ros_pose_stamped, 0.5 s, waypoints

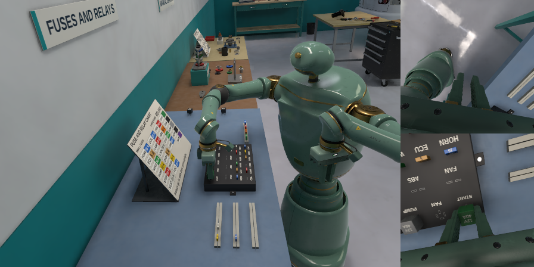R 609 -44 68, 0 1 -100, 58 81 0, 27. L 374 300 152, 1 0 -100, 96 -26 1, 15. Base. Camera 1060 777 765, -40 -78 -48, -87 49 -8
right_pose: {position: {x: 0.6086, y: -0.0437, z: 0.0676}, orientation: {x: -0.304, y: -0.953, z: -0.003, w: 0.003}}
right_gripper: {position: 0.0267}
left_pose: {position: {x: 0.3735, y: 0.2998, z: 0.1521}, orientation: {x: 0.795, y: 0.607, z: 0.002, w: 0.003}}
left_gripper: {position: 0.0152}
base: {forward: 0.0000, left: 0.0000, turn_left: 0.000}

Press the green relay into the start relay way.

right_pose: {position: {x: 0.6081, y: -0.0433, z: 0.0550}, orientation: {x: -0.304, y: -0.953, z: -0.003, w: 0.004}}
right_gripper: {position: 0.0000}
base: {forward: 0.0000, left: 0.0002, turn_left: 0.001}
